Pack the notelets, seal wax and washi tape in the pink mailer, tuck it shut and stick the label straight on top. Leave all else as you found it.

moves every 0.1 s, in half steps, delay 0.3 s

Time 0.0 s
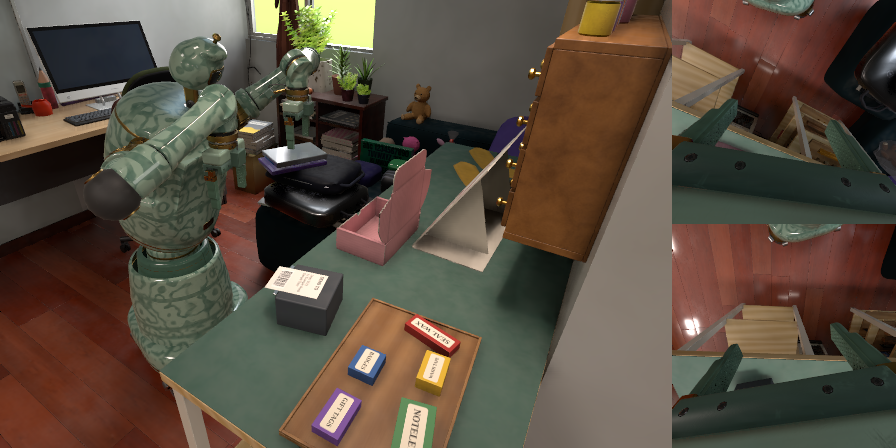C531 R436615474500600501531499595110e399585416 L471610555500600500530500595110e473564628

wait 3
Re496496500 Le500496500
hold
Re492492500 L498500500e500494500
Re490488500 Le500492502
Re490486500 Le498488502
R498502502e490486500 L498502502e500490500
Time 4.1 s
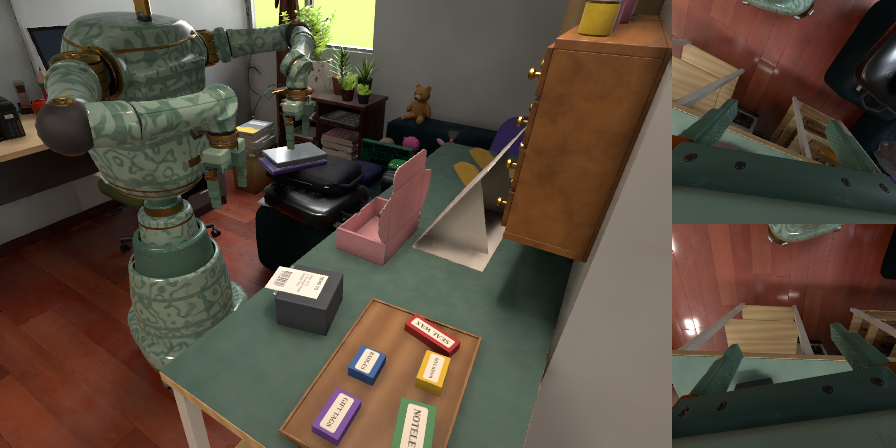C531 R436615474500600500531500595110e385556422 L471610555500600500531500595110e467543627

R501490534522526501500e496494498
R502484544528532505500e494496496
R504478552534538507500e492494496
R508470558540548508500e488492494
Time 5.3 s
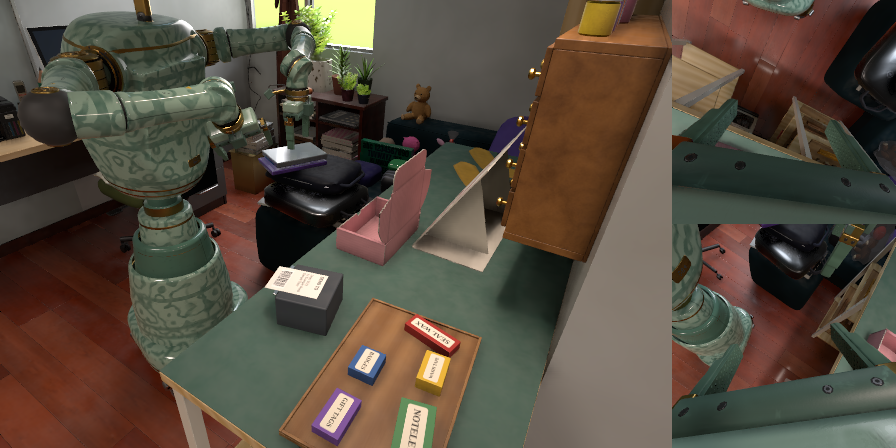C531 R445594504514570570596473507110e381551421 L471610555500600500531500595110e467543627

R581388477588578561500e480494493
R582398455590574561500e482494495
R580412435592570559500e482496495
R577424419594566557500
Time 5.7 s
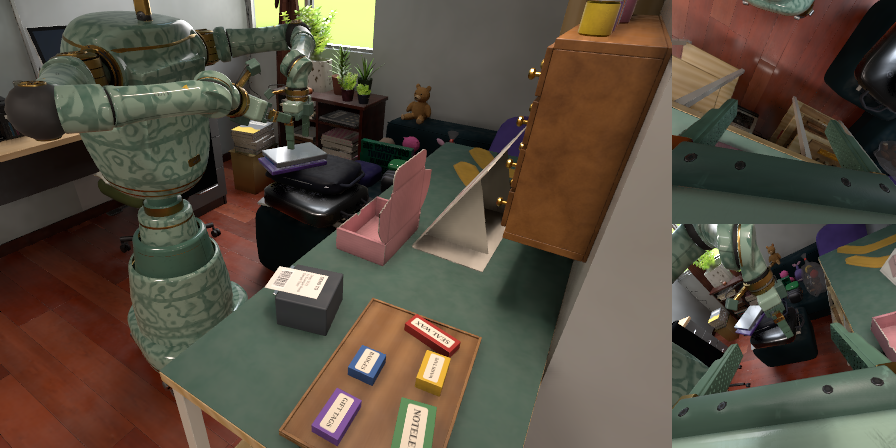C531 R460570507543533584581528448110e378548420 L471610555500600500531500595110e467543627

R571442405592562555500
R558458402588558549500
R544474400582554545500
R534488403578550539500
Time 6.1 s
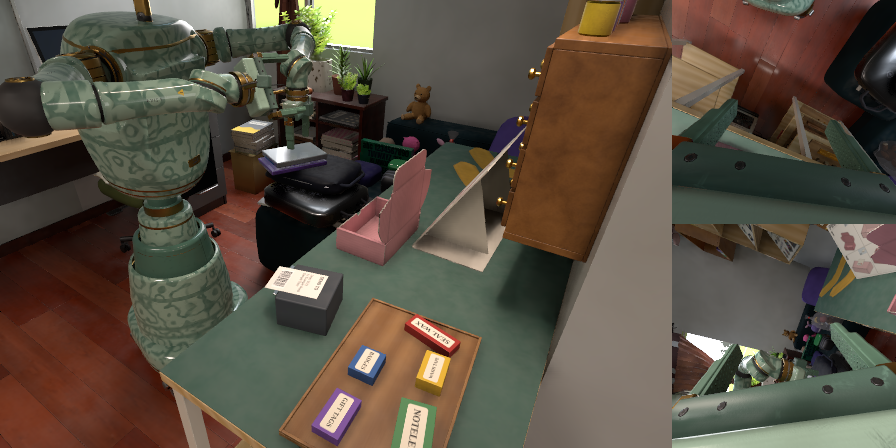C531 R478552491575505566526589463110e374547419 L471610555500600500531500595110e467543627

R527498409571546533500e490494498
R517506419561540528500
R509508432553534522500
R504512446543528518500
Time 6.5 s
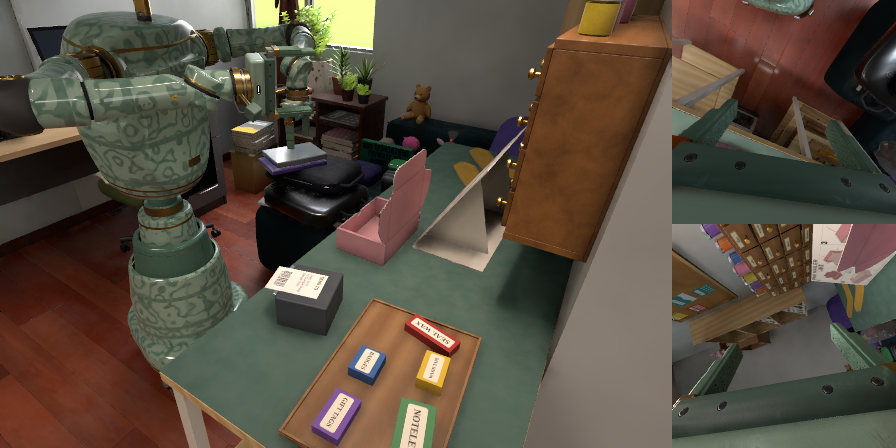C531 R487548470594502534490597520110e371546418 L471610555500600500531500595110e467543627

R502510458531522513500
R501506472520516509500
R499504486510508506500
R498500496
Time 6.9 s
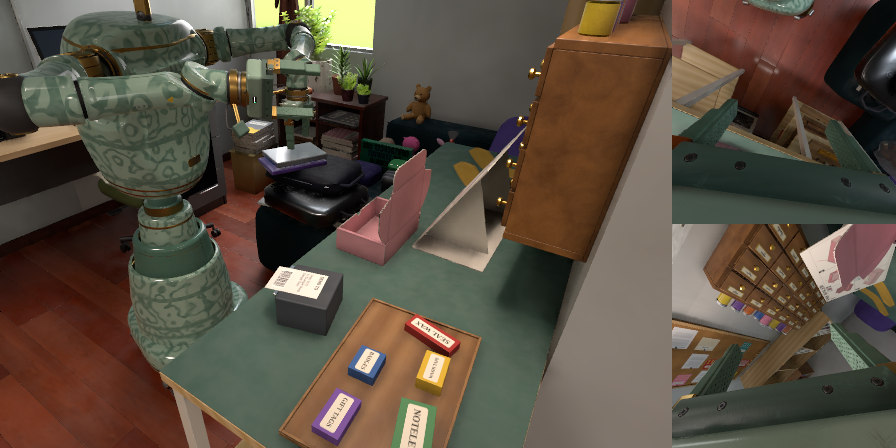C531 R489550456599509513485580558110e369545418 L471610555500600500531500595110e467543627

hold
hold
hold
hold
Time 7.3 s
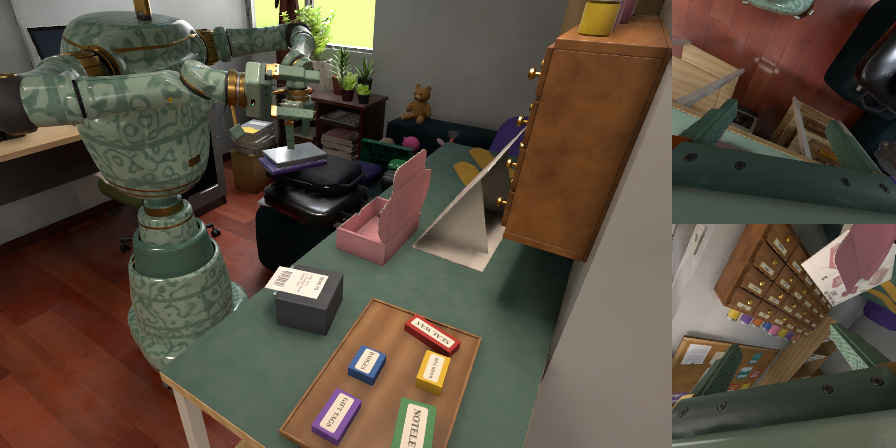C531 R489551453599511508486576564110e369545418 L471610555500600500531500595110e467543627

hold
R498498502
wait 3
R498498498502502500500
R498502488510506504500
R497510474522514509500e498496500
R496516458535524513500e498494500
R490526444547532518500e492498498
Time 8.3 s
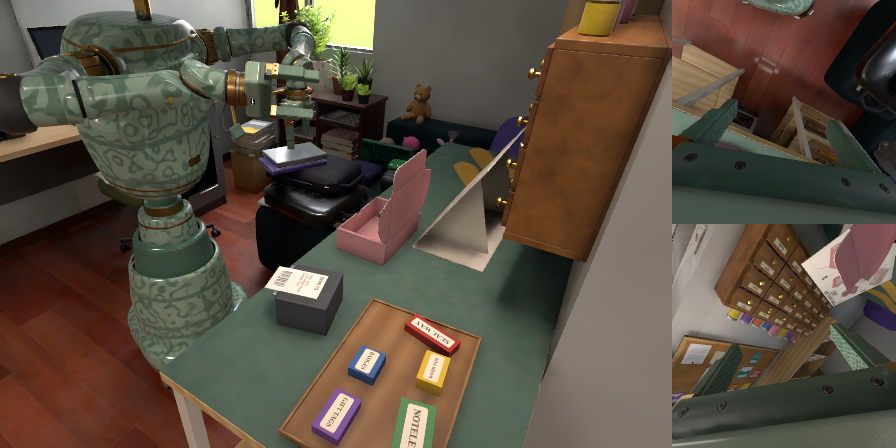C531 R489550453599511508486575564110e369545418 L471610555500600500531500595110e467543627

R482536437557540522500e490498498
R471548429565550526500e490494498
R459558429569556527500
R443568434573562531500
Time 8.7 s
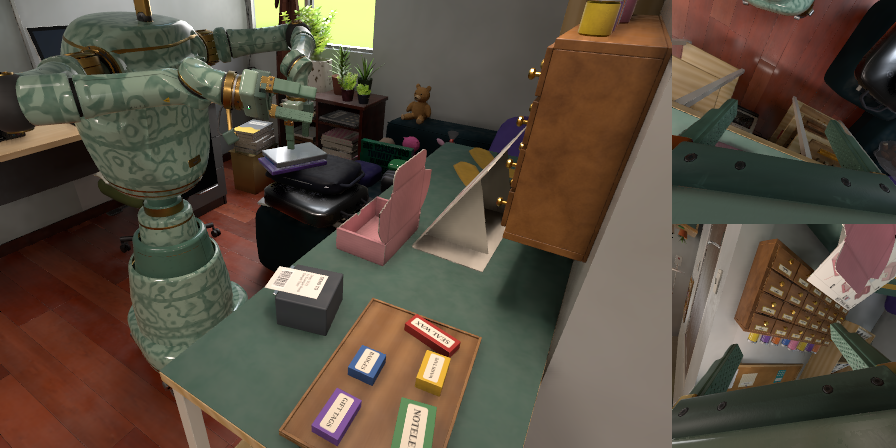C531 R488554444598520495492555583110e368545417 L471610555500600500531500595110e467543627

R430572445573566533500
R416572457571570533500
R405568470567572536500
R399560486559570538500
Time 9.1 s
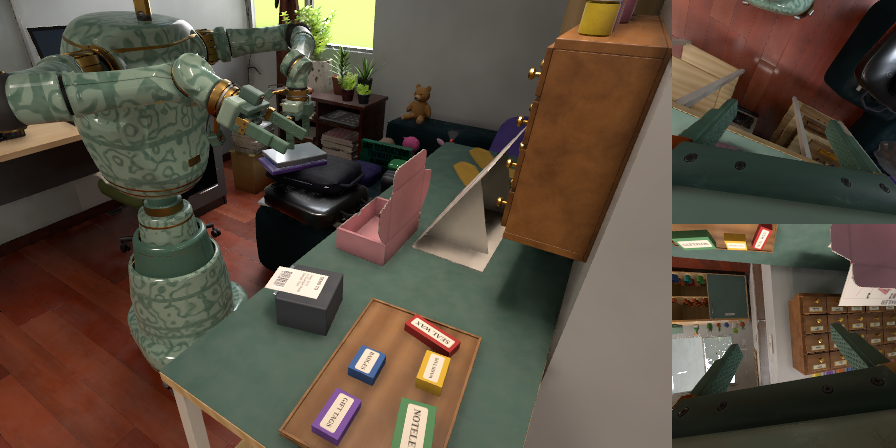C531 R479567429584548475525507597110e365544417 L471610555500600500531500595110e467543627

R398550498553568538500e494502500
R400536506543560538500e492504498
R406526512535552537500e490500498
R416514513529548533500e490498498
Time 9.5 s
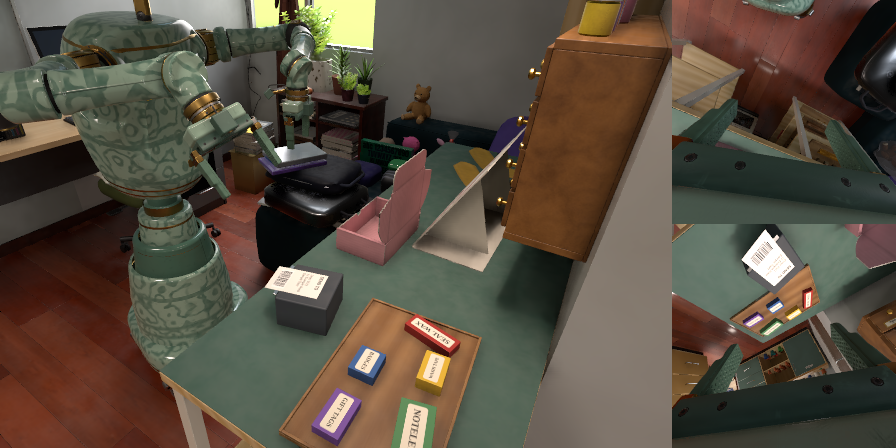C531 R458582422552580470573476564110e361544417 L471610555500600500531500595110e467543627

R430506513521538529500e496502500
R442502512517530525500
R456500510513522520500
R470498505507514514500
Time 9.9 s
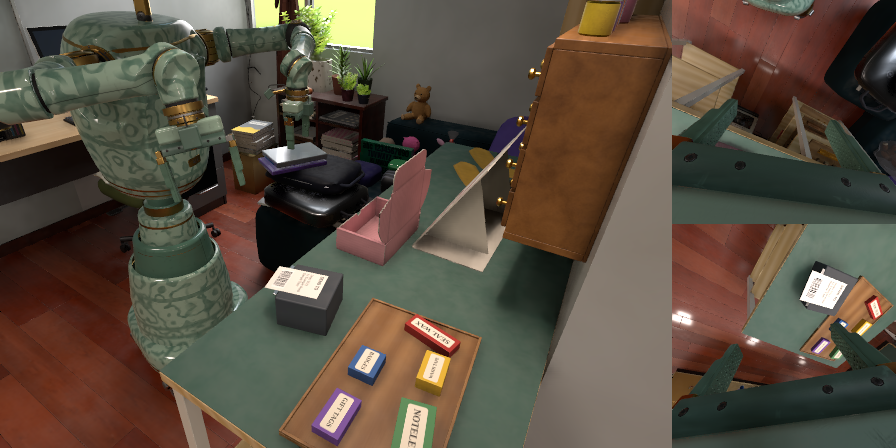C531 R438588425518596481597486522110e359544416 L471610555500600500531500595110e467543627

R482498503504508508500
hold
hold
hold
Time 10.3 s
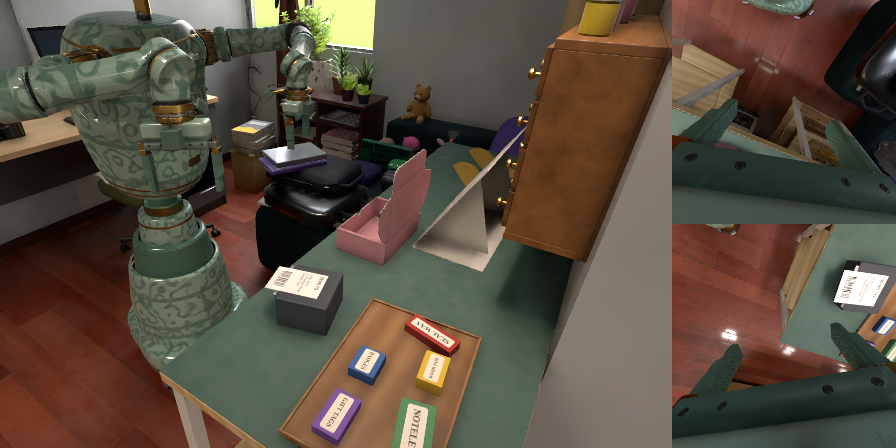C531 R428588427502599489600499503110e357544416 L471610555500600500531500595110e467543627

hold
B502498502
B505495504
R500500500 B508493506
B511492508
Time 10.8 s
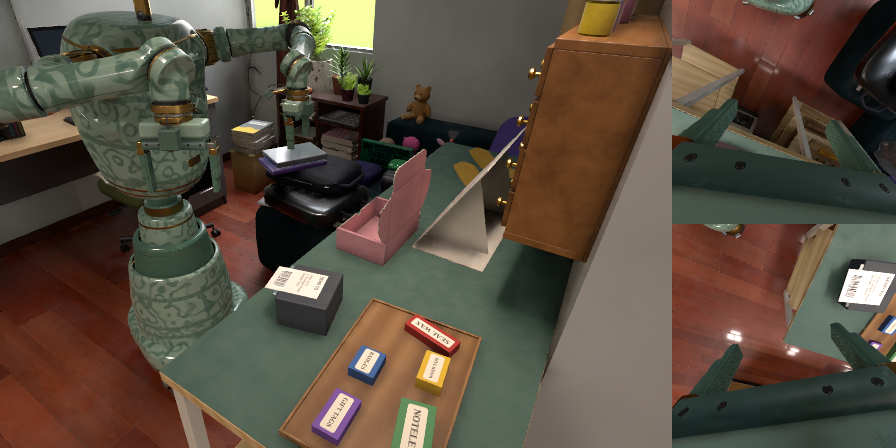C531 R427588427500599490600500502110e357544416 L471610555500600500531500595110e467543627

B513490510
B515487511
B517485513
B519484515
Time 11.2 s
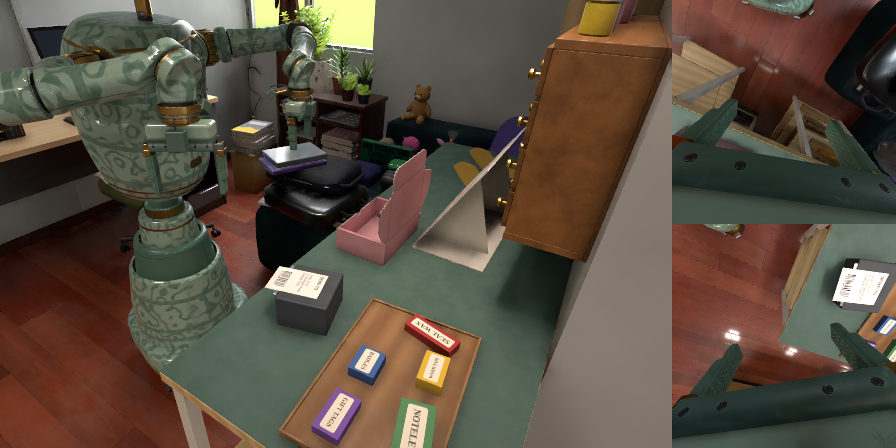C531 R432588424500599490600500504110e362544413 L473610554500600500529500596110e468543626

B521483516
B523481517
B525479519
B526479520
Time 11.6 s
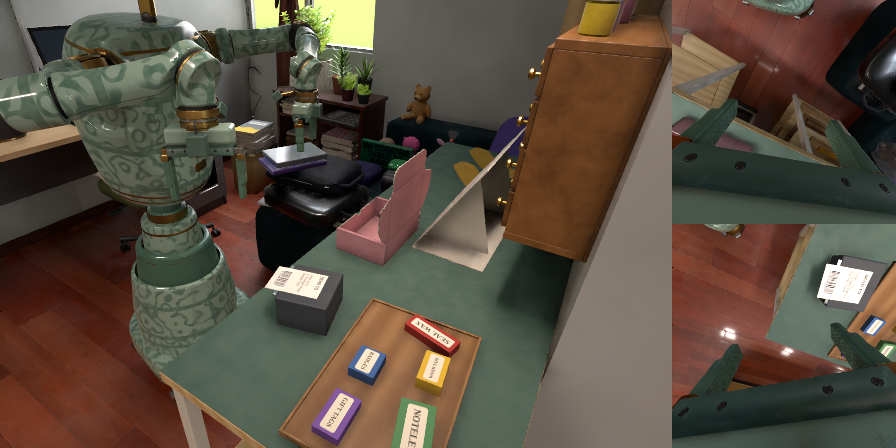C531 R442588419501599490600500508110e373544405 L479610550500600500525500597110e470543622

B526479519
B527478520
B527478521
B527477521
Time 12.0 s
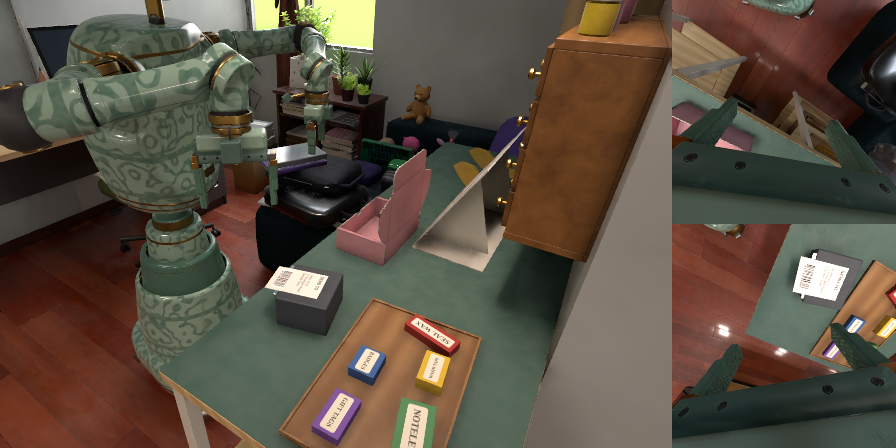C531 R458588412501599490599500513110e390544394 L487610545500600500519500598110e474543616

B527477520
B526478520
B526479520
B525480519
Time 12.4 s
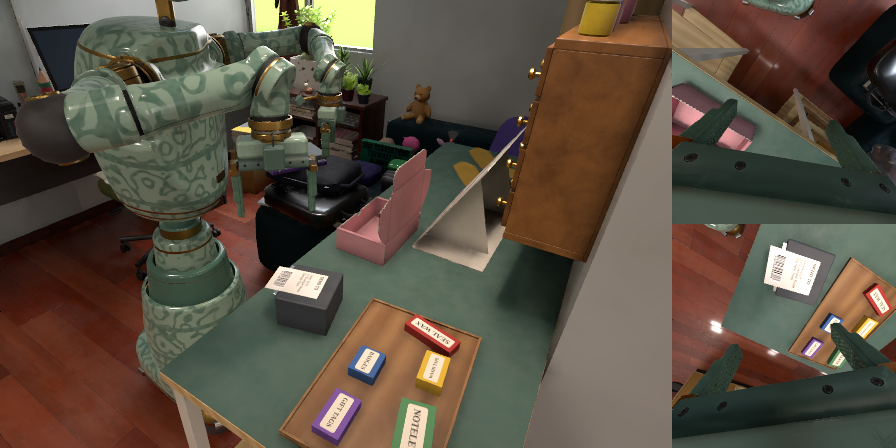C531 R475588407502599490598500520110e409544384 L496610541500600500513500599110e478543611

B523481518
B522482516
B521483515
B518485514
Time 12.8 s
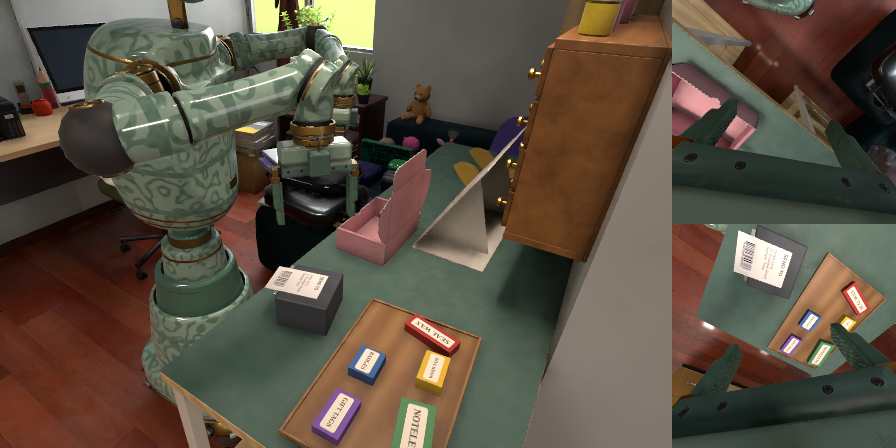C531 R493588402503599490597500526110e427544375 L505610537500600500507500600110e483543606

L498498502 B516486513
B513488510
B511491508
B509493507
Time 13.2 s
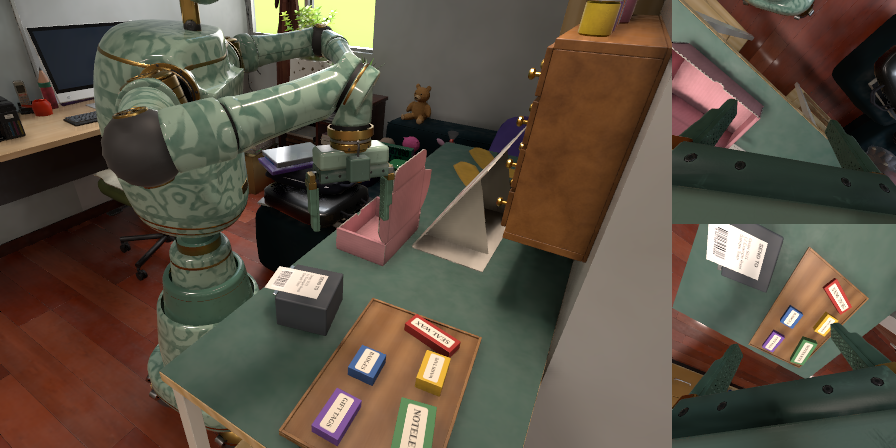C531 R506588398503599490595500530110e442544369 L512610534500600500502500600110e487543602

B506495505
B504497503
hold
hold
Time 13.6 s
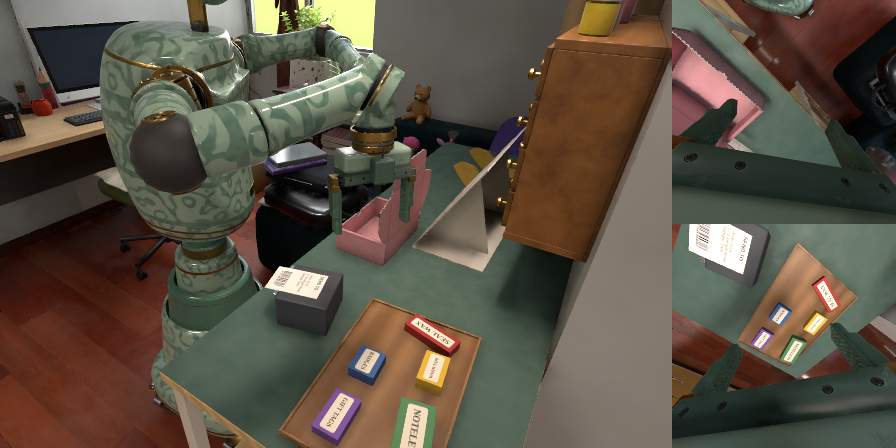C531 R514588397503599490594500533110e451544365 L516610533500600500499500600110e489543600

hold
R503514484498506500468 L499498522
R511532466498514500500 L498500546
R516548449498520500500 L497500570
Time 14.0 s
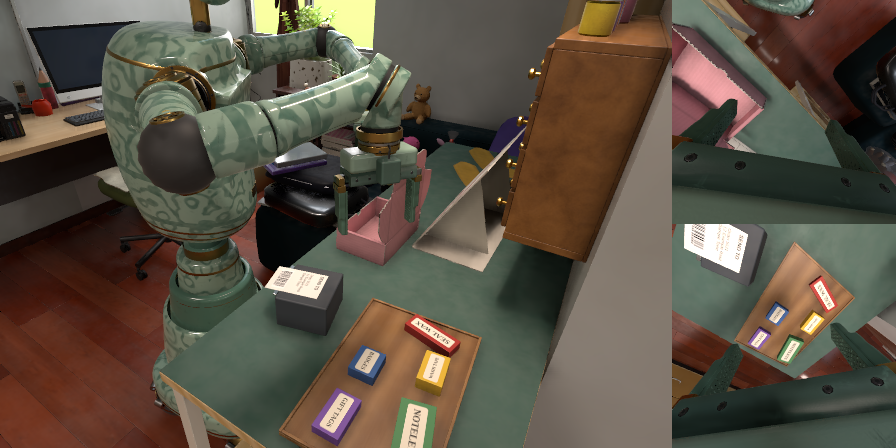C531 R516588397503599490594500533110e453544365 L517610533500600500499500600110e490543600

R518562435496526498500 L497500588
R519568429494528498500 L498498594
R521568429494528498500 L497500590
R523570427494530498500 L499500574
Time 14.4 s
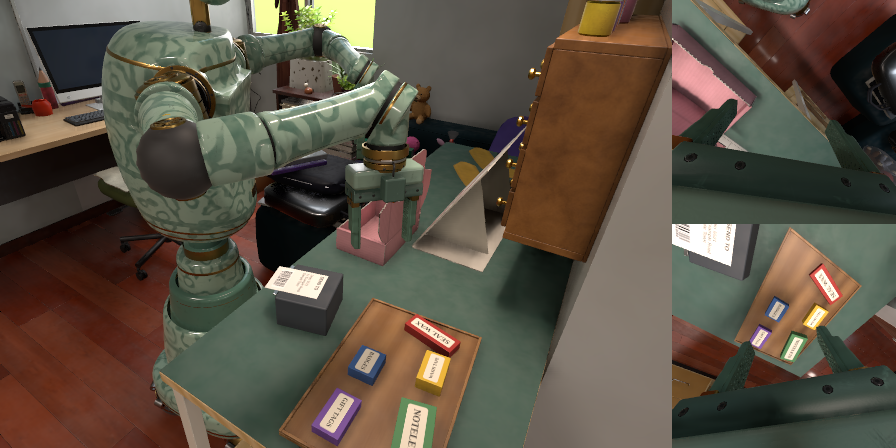C531 R518595390502599489597501524078e452546364 L517610542501600500499500600110e485544607

R523570427496530498500 L498500552
R521570425496528498500 L499498524
R521570425494528498500
R521566429494528498500 L500500500
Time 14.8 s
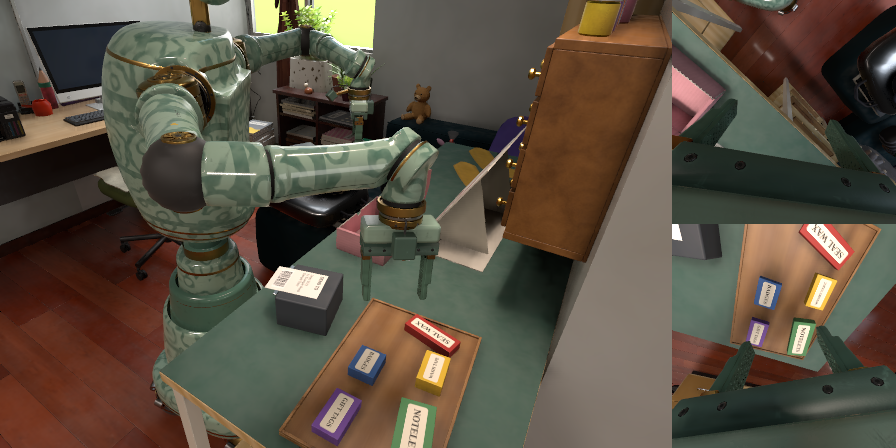C531 R522610374499599485600501502078e453550365 L516610561501600499499501600110e473545619

R522564433494526498500
R518552447494522498500
R513536464496516498500
R507518480
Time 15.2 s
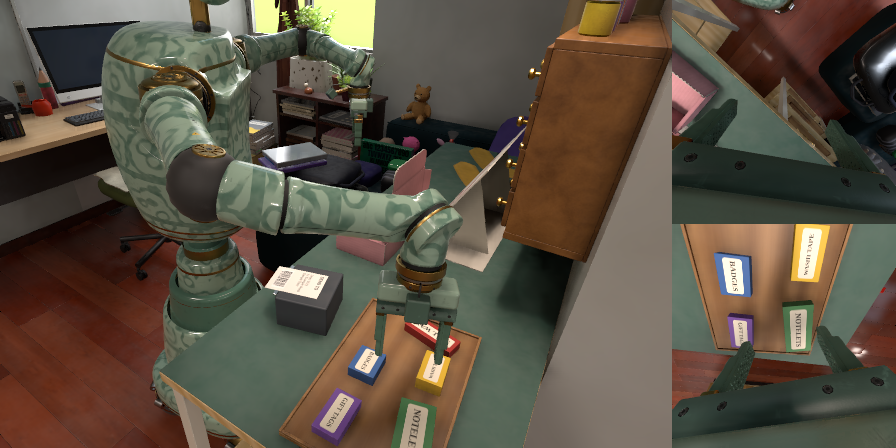C531 R527626358495598482598501480078e459555367 L516609564501600500499500600110e471546621

hold
hold
hold
hold
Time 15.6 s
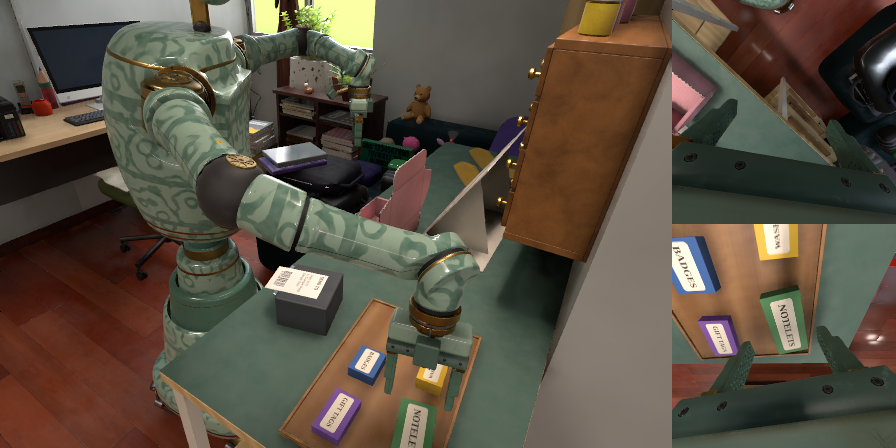C531 R530635349493598481595501468078e465559371 L516610564501600500499500600110e471546621

hold
hold
R502498500
hold
hold
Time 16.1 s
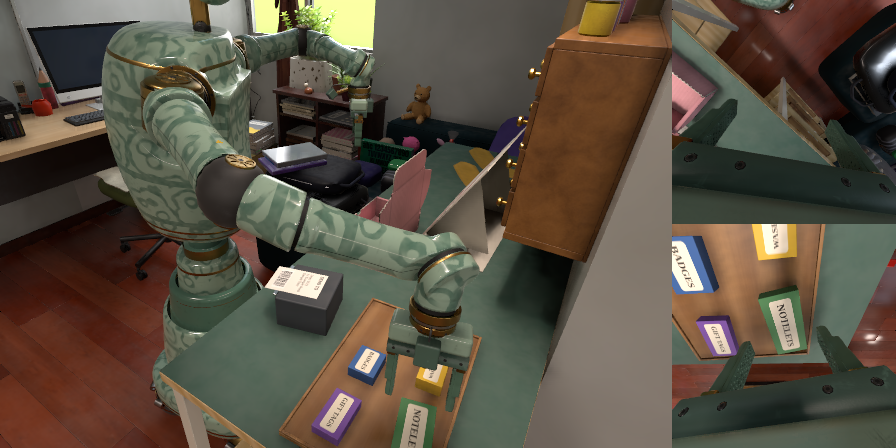C531 R530635349493598480595500469078e465559371 L516610564501600500499500600110e471546621

R498500500
hold
R498508494
R495524484
R491538476
R491548472
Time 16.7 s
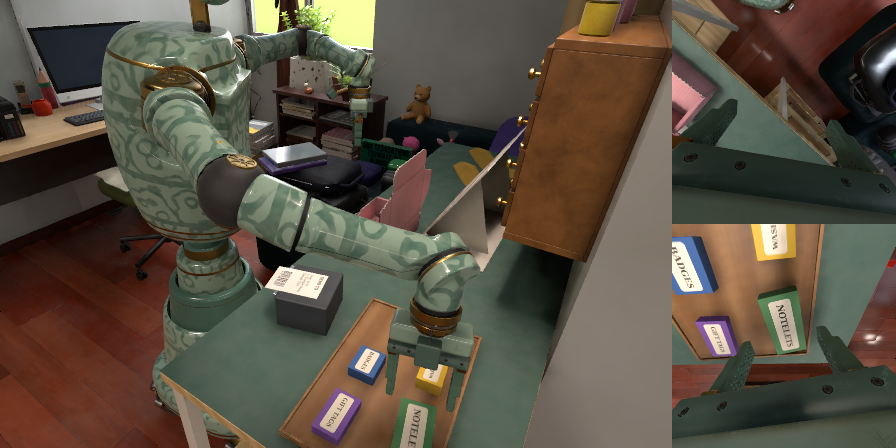C531 R530635349493598480595500469078e465559371 L516610564501600500499500600110e471546621

R493548476
R495540486
R498534494
R498532498
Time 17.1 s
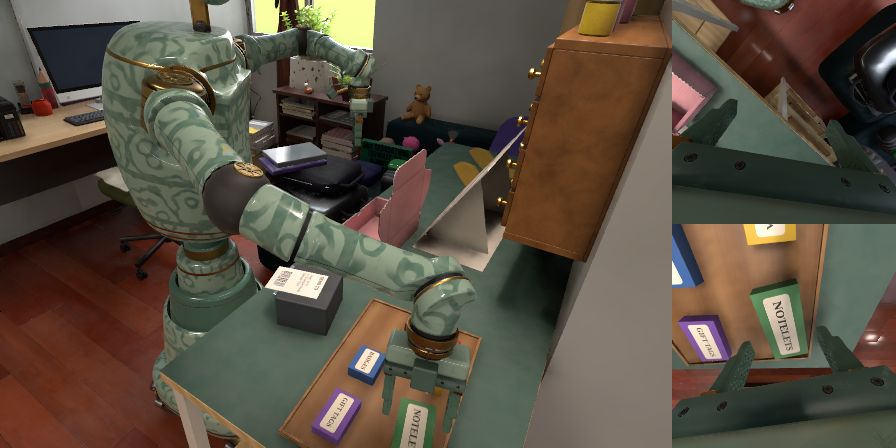C531 R529642344493598481595500469078e467563373 L516610564501600500499500600110e471546621

R500524500
R500510500
hold
hold
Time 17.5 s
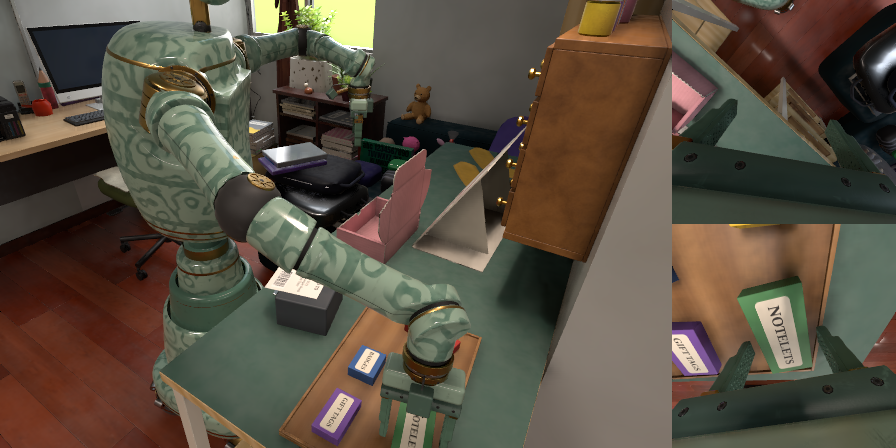C531 R528651342493598480595500469078e469568375 L516610564501600500499500600110e471546621

R500498500500502500472
hold
hold
hold
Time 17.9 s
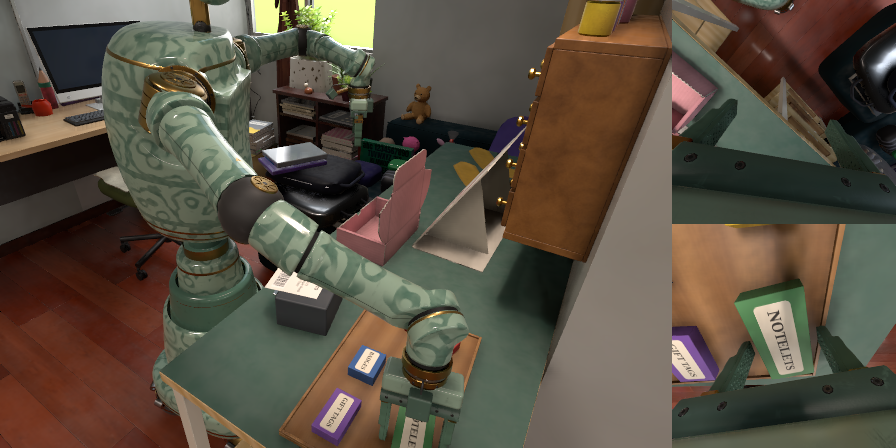C531 R528652342493598480595500469078e469569376 L516610564501600500499500600110e471546621

hold
hold
R498474500500500500490e492478490
R498450502500498500500
R496446508500492500500
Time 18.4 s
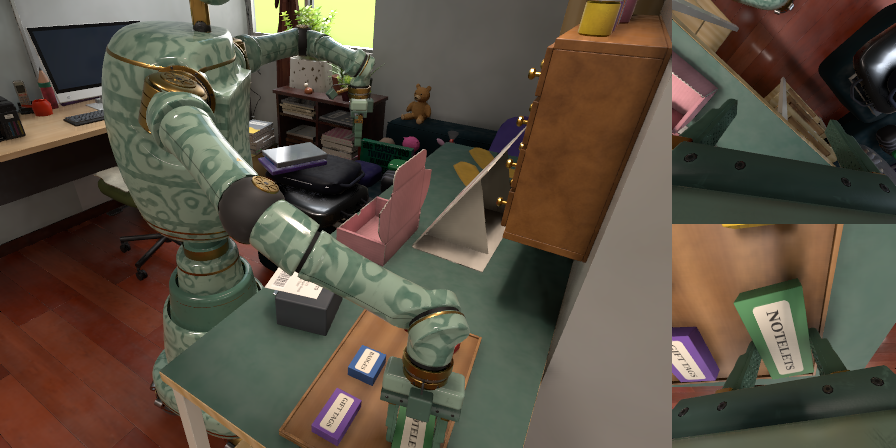C531 R528652342493598480595500468057e470569376 L516610564501600500499500600110e471546621

R497452514500482500500
R499462522500472500500
R497470530500466500500
R492472544500464500500
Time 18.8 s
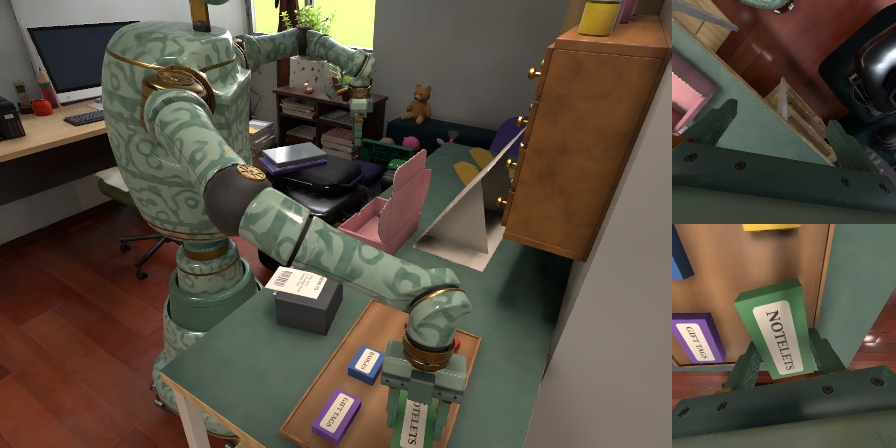C531 R528643344495598480596500473056e467563373 L516610564501600500499500600110e471546621

R486474559500466500500
R483474569502464500500
R479476573502464502500
R475478579500464502500
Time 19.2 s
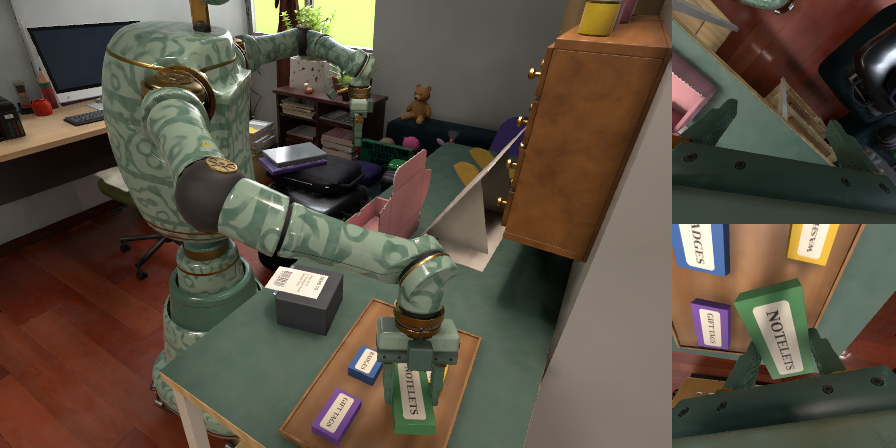C531 R527636352500598478600499498056e459559368 L516610564500600500499500600110e471546621

R471480583500464502500
R465482587502464502500
R461484592502464500500
R459484592500464500500
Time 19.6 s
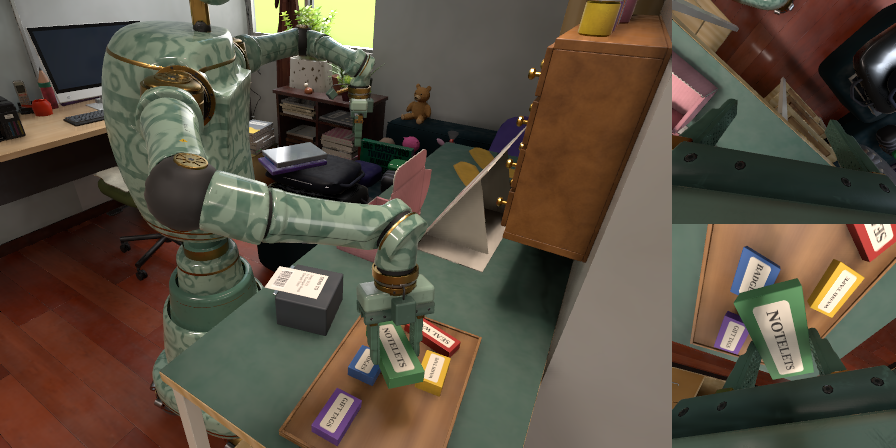C531 R522631368506598479597500526056e452557364 L516610564500600500499500600110e471546621

R457486594500464502500
R457490594502464502500e502494500
R459492592502464502500
R461492592500464502500
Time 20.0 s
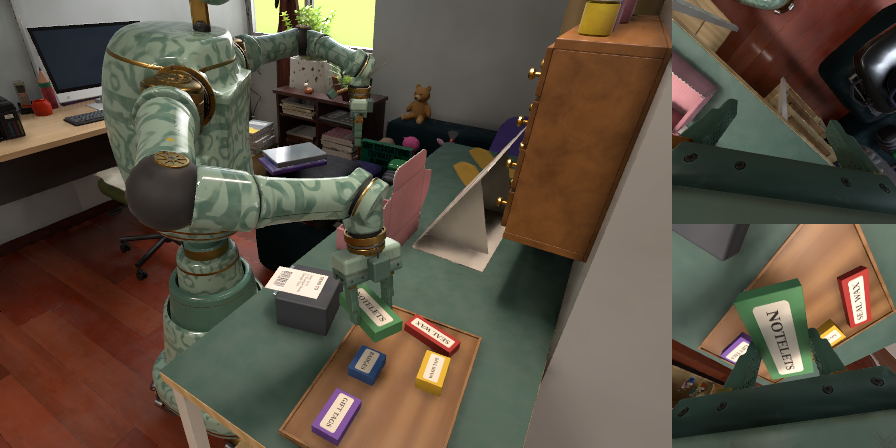C531 R514627388512598481585500552056e448556363 L516610564500600500499500600110e471546621

R463494593500464502500
R470496595500468502500
R474498597502478502500
R480500603502488500500e582504541
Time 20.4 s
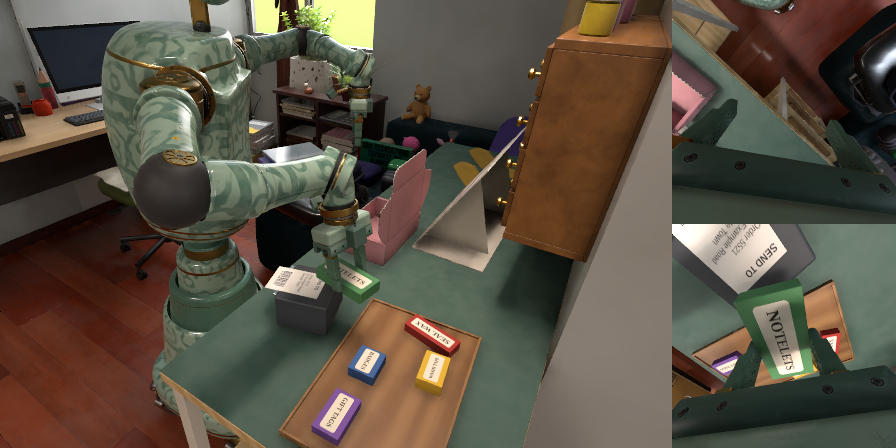C531 R505626409516598485567500574056e450555363 L516610564501600500499500600110e471546621

R488502607
R500500604
R510502606500500502500
R522502603
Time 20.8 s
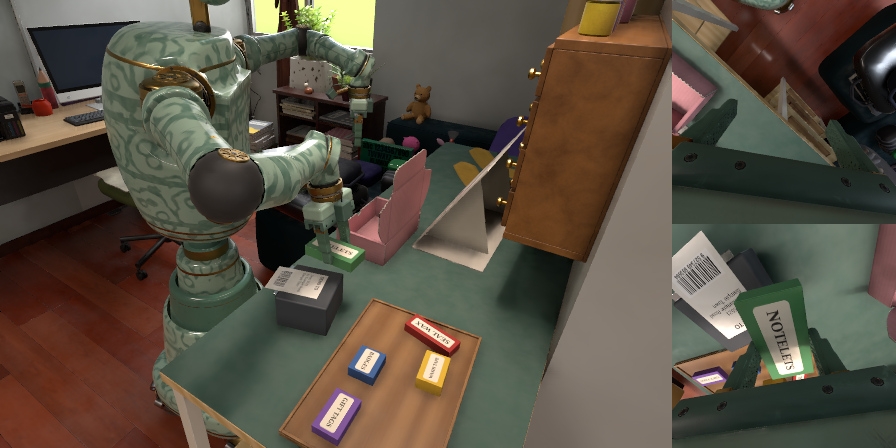C531 R501626431518598488556500583056e464557370 L516610564501600500499500600110e471546621

R530502601
R538502599
R546504596 L498498500
R554504594
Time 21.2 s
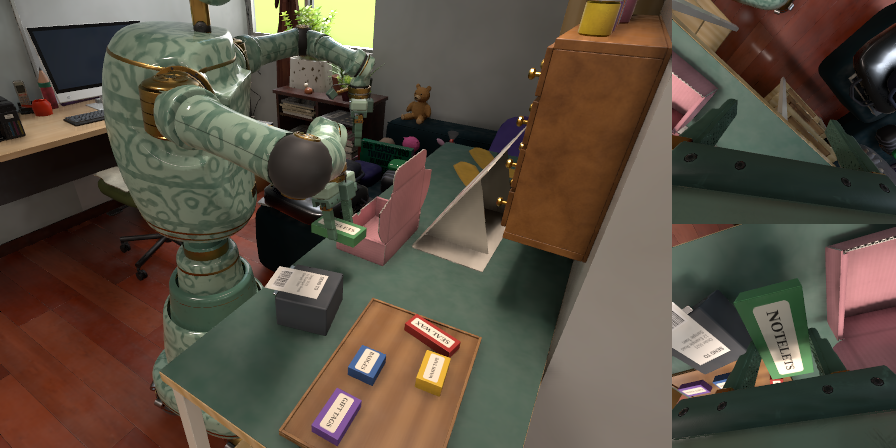C531 R504626454517598487556501583056e485557388 L516610564501600500499500600110e471546621

R557504590
R561504586
R565506584
R567508580e509526584
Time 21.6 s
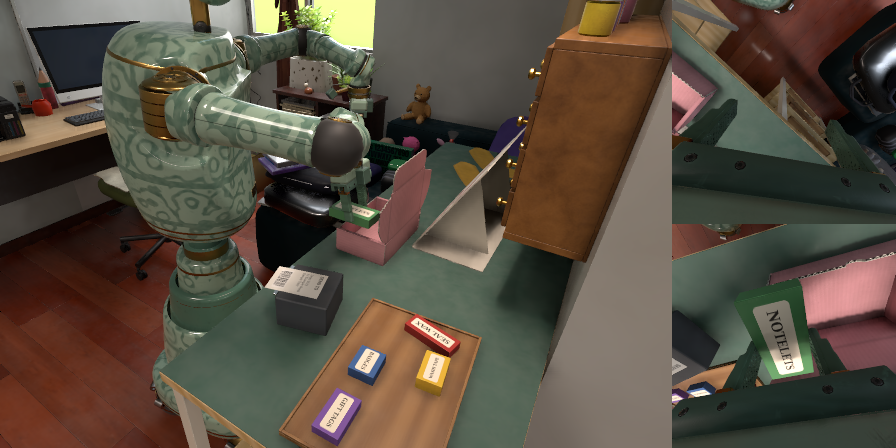C531 R515628476516598487556501583056e498558410 L516609564501600500499500600110e471546621

R565510574
R554510556
R539510537
R523506517
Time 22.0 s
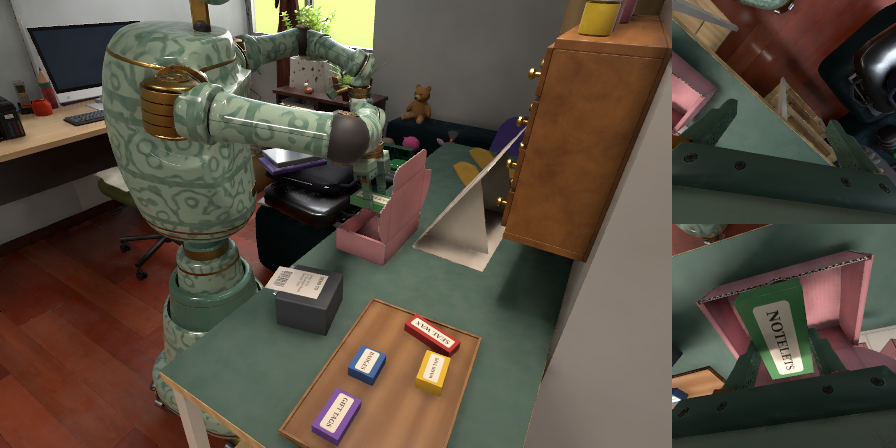C531 R529629494516598487556502583056e502562430 L516609564501600500499500600110e471546621

hold
hold
hold
hold
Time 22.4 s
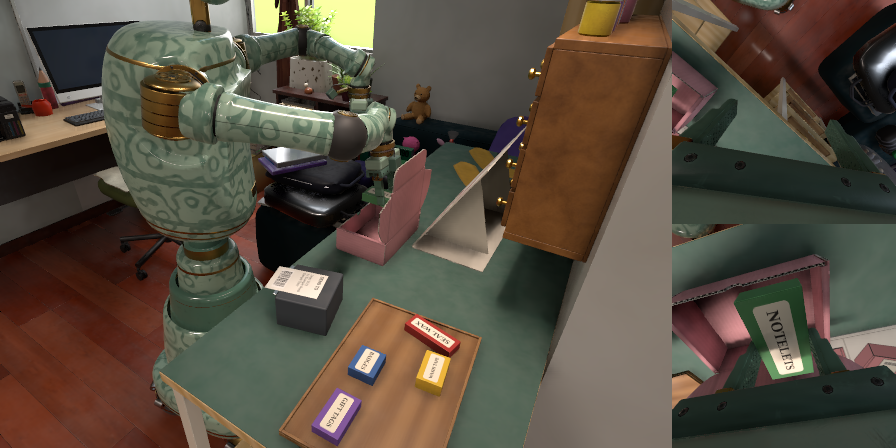C531 R536631502517598488556501583056e502565442 L516610564500600500499500600110e471546621

hold
R510514494500498500500
R520532489
R518548491
R510558496
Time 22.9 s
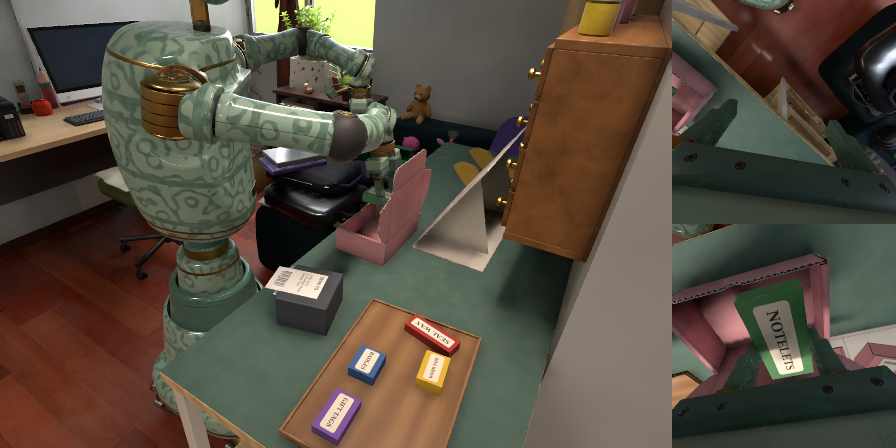C531 R536631501517598488556500583056e502565441 L516609564501600500499500600110e471546621

R504560498
R500556498
R498544498
R498528500
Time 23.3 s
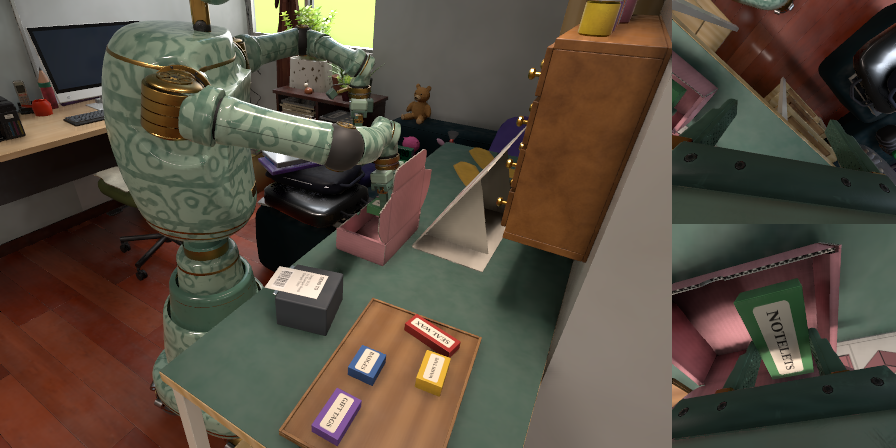C531 R539642500516598488556501583056e500571443 L516610564500600500499500600110e471546621

R500520500
R500514500500500498511
R500508500
R498502500
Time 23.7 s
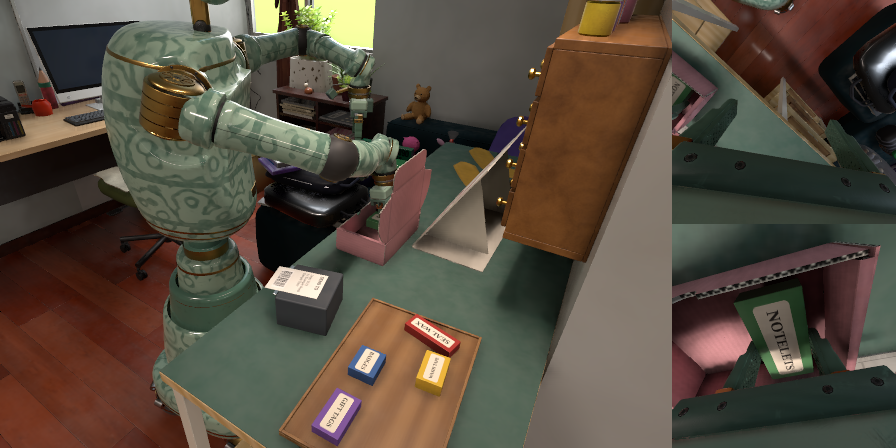C531 R539652500517598488555501583056e498577444 L516609564501600500499500600110e471546621

hold
hold
hold
hold
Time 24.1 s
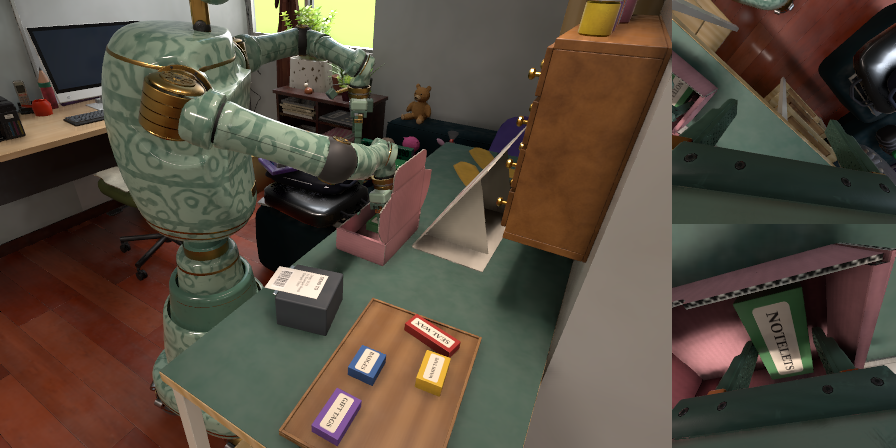C531 R539654500518598488555500583067e498578445 L516609564501600500499500600110e471546621

hold
R498498498
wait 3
R500476500
R498450498
R496430496
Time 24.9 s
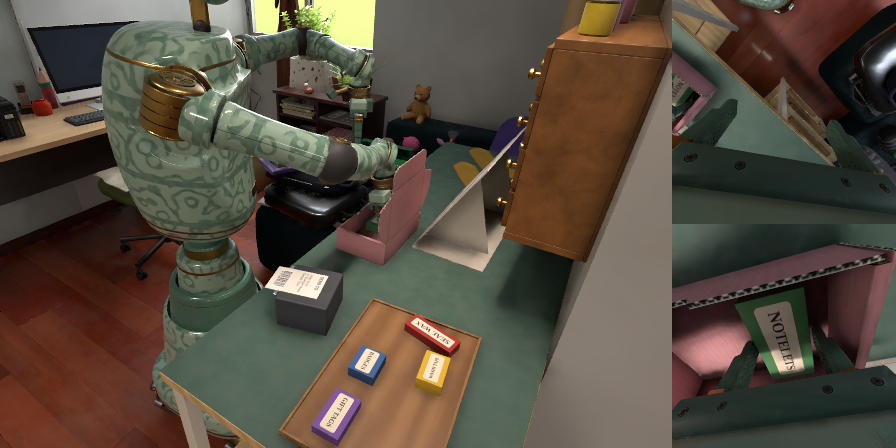C531 R539654499518598488555500583067e498578445 L516609564501600500499500600110e471546621

R490424490
R471432465
R448448440500500502492
R437464424
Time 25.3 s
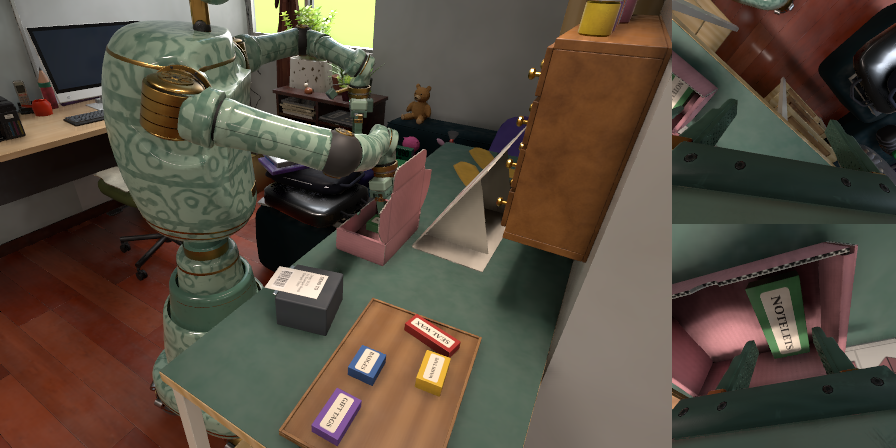C531 R539642499518598488555500583067e500573442 L516609564501600500499500600110e471546621

R435478420
R435484416
R437488412
R443490408
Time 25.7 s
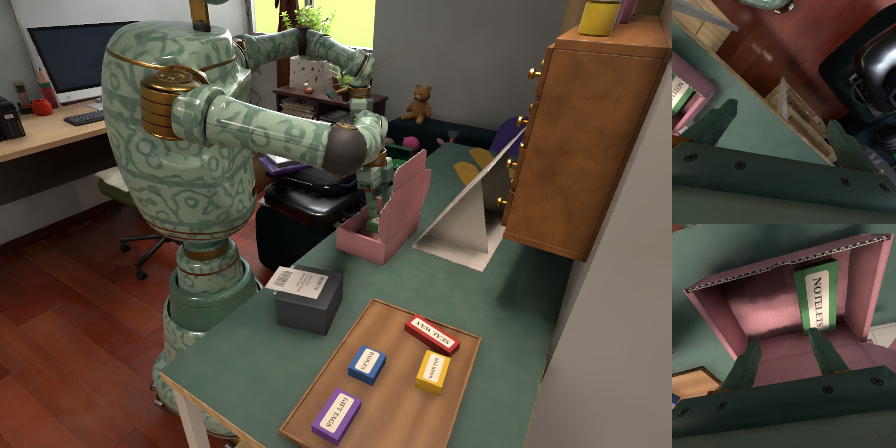C531 R528632486518598489555499583059e501565426 L516609564500600500499500600110e471546621

R450492406
R462494401
R474496397
R492498394498504502500
